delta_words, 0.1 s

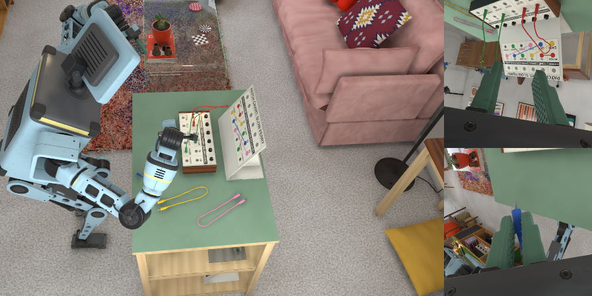R -95 1306 1022, -9 71 70, 20 70 -68, 10. L -251 1283 1434, 64 58 -50, 62 0 78, 34. Base. Camera 2350, 7 81 59, 100 -8 0

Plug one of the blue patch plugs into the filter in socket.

R right 25 up 1 away 14 tipnear 2 cw 15 tipleft 15 close 10
